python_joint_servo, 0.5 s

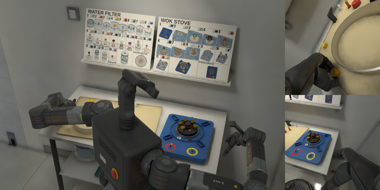R joints 80 52 -75 96 -76 60 -163, 476 -136 201, -35 36 -87, 83 55 -11, 96, tips 15 -12 123, 21 106 124, 4 106 125, -13 107 122, -28 104 102. L joints 106 140 -116 85 98 -36 -50, 42 748 30, -7 23 -97, -95 -30 0, 22, tips 15 -21 124, 15 -73 125, 6 -43 74, -10 -40 66, -21 -39 59. Torso joints 302. Base. Camera -543 -887 1309, 48 68 -56, 82 -57 0
right.servo_j([1.400, 0.902, -1.312, 1.684, -1.335, 1.055, -2.845])
right.gripper.move(0.096)
right.move_thumb(0.015, -0.012, 0.123)
right.move_index(0.021, 0.106, 0.124)
right.move_middle(0.004, 0.106, 0.125)
right.move_ring(-0.013, 0.107, 0.122)
right.move_little(-0.028, 0.104, 0.102)
left.servo_j([1.847, 2.444, -2.017, 1.478, 1.712, -0.628, -0.867])
left.gripper.move(0.022)
left.move_thumb(0.015, -0.021, 0.124)
left.move_index(0.015, -0.073, 0.125)
left.move_middle(0.006, -0.043, 0.074)
left.move_ring(-0.010, -0.040, 0.066)
left.move_little(-0.021, -0.039, 0.059)
torso.move(0.302)
base.move(0.000, 0.000, 0.000)

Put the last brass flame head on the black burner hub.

right.servo_j([1.400, 0.902, -1.312, 1.685, -1.335, 1.055, -2.844])
left.servo_j([1.844, 2.443, -2.017, 1.484, 1.709, -0.625, -0.858])
left.gripper.move(0.010)
left.move_thumb(0.015, -0.030, 0.124)
left.move_index(0.015, -0.063, 0.125)
left.move_middle(0.006, -0.044, 0.073)
